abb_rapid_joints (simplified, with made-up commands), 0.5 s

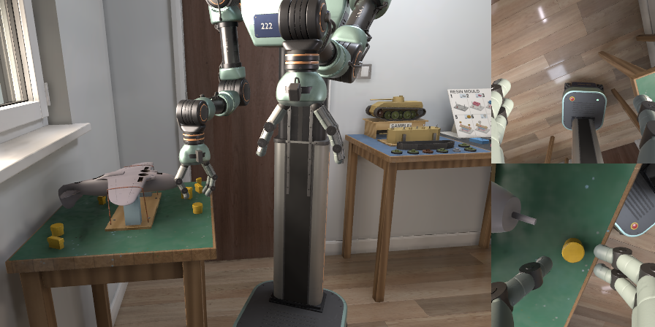R joints -10 -4 100 -4 -90 -138, 364 -218 64, 0 0 -100, -74 67 0, 44, tips 0 -31 146, 12 30 147, -12 30 147. L joints 41 -13 67 -10 -108 95, 605 132 266, 0 0 -100, 0 -100 0, 126, tips 0 75 145, 12 -74 147, -12 -74 147. Torso joints 919. Base. Camera 1271 264 428, -91 -33 -26, -34 94 -1
T_ROB_R: MoveAbsJ [-9.7,-3.9,100.0,-3.9,-90.1,-138.3], v10, fine, tool0;
T_ROB_R: g_MoveTo 44.3;
T_ROB_R: Set_thumb [0.0,-31.2,145.8];
T_ROB_R: Set_index [11.5,30.2,146.8];
T_ROB_R: Set_middle [-11.5,30.2,146.8];
T_ROB_L: MoveAbsJ [40.5,-13.0,67.3,-10.5,-108.3,95.2], v10, fine, tool0;
T_ROB_L: g_MoveTo 126.1;
T_ROB_L: Set_thumb [0.0,75.1,145.4];
T_ROB_L: Set_index [11.5,-74.1,146.5];
T_ROB_L: Set_middle [-11.5,-74.1,146.5];
Set_torso [919.4];
Set_base [0.0,0.0,0.0];

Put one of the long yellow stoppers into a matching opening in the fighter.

T_ROB_R: MoveAbsJ [-8.6,-3.8,92.7,-3.9,-83.9,-137.8], v80, fine, tool0;
T_ROB_R: g_MoveTo 29.2;
T_ROB_R: Set_thumb [0.0,-21.9,145.8];
T_ROB_R: Set_index [11.5,22.2,146.8];
T_ROB_R: Set_middle [-11.5,22.2,146.8];
T_ROB_L: MoveAbsJ [40.5,-13.0,67.4,-10.5,-108.3,95.2], v10, fine, tool0;
